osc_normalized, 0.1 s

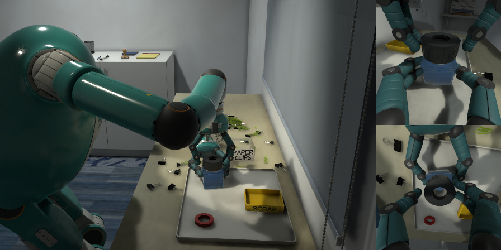R 452 -227 86, -1 0 -100, 98 -18 -1, 65, tips 0 -42 145, 12 40 146, -12 40 146. L 457 -216 38, -16 -95 -26, -99 16 1, 51, tips 0 35 145, 12 -33 146, -12 -33 146. Base. Camera 129 -1133 558, 25 90 -35, 96 -27 -2

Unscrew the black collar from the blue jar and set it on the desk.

[0.000, 0.000, 0.000, -0.009, -0.005, -0.240, 0.12, 0.000, 0.006, 0.000, 0.000, -0.006, 0.000, 0.000, -0.006, 0.000, 0.000, 0.000, 0.000, 0.000, 0.000, 0.000, 0.42, 0.000, 0.000, 0.000, 0.000, 0.000, 0.000, 0.000, 0.000, 0.000, 0.000, 0.000, 0.000]
